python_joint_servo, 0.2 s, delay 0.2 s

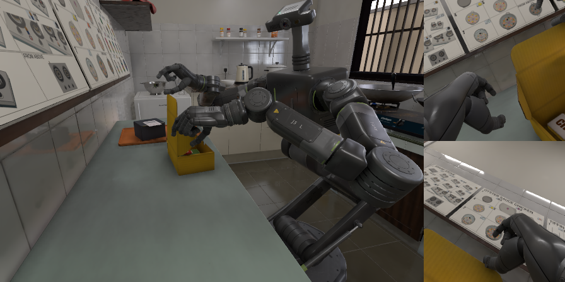R joints 77 36 -59 124 -11 -59 71, 576 -41 1100, 88 31 -37, 35 13 93, 27, tips 15 18 125, 15 77 125, 7 44 74, -10 40 66, -21 39 60. L joints 60 57 -40 126 38 -54 56, 555 171 968, 48 -36 -80, -83 11 -55, 28, tips 15 -17 124, 15 -77 125, 6 -43 74, -10 -41 66, -22 -39 60. Torso joints 183. Base. Camera 669 782 1169, -29 -90 -33, -95 31 -1
right.servo_j([1.336, 0.629, -1.038, 2.167, -0.187, -1.024, 1.237])
right.gripper.move(0.027)
right.move_thumb(0.015, 0.018, 0.125)
right.move_index(0.015, 0.077, 0.125)
right.move_middle(0.007, 0.044, 0.074)
right.move_ring(-0.010, 0.040, 0.066)
right.move_little(-0.021, 0.039, 0.060)
left.servo_j([1.039, 0.992, -0.696, 2.194, 0.662, -0.950, 0.975])
left.gripper.move(0.028)
left.move_thumb(0.015, -0.017, 0.124)
left.move_index(0.015, -0.077, 0.125)
left.move_middle(0.006, -0.043, 0.074)
left.move_ring(-0.010, -0.041, 0.066)
left.move_little(-0.022, -0.039, 0.060)
torso.move(0.183)
base.move(0.000, 0.000, 0.000)

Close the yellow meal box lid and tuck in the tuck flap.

right.servo_j([1.300, 0.653, -1.061, 2.267, -0.228, -1.094, 1.251])
right.gripper.move(0.029)
right.move_thumb(0.015, 0.016, 0.124)
right.move_index(0.015, 0.076, 0.125)
right.move_middle(0.006, 0.044, 0.074)
right.move_little(-0.021, 0.039, 0.059)
left.servo_j([1.040, 0.991, -0.697, 2.192, 0.662, -0.950, 0.973])
left.move_middle(0.006, -0.044, 0.073)
left.move_ring(-0.010, -0.041, 0.065)
left.move_little(-0.021, -0.039, 0.059)
